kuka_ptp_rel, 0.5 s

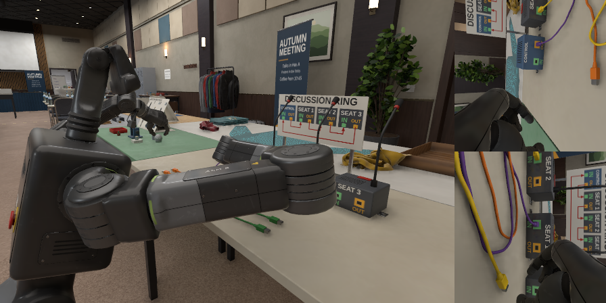R joints 120 40 -99 122 39 -83 37, 589 -163 57, 45 -55 -70, 81 58 7, 19, tips 15 23 124, 15 71 125, 7 44 74, -10 40 66, -21 39 60. L joints 130 90 -80 128 69 -83 -6, 465 442 160, 30 60 -75, -90 45 0, 19, tips 15 -23 124, 16 -71 125, 6 -43 74, -10 -40 66, -22 -39 60. Torso joints 109. Base. Camera 15 -660 365, 58 77 -24, 80 -60 0

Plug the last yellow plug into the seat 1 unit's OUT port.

R: PTP_REL {A1 -4.26, A2 0.02, A3 -2.21, A4 0.26, A5 -5.57, A6 0.83, A7 2.54}
R: GRIP(18.9)
L: PTP_REL {A1 0.03, A2 -0.02, A3 0.03, A4 0.02, A5 0.02, A6 -0.05, A7 0.01}
L: GRIP(18.9)
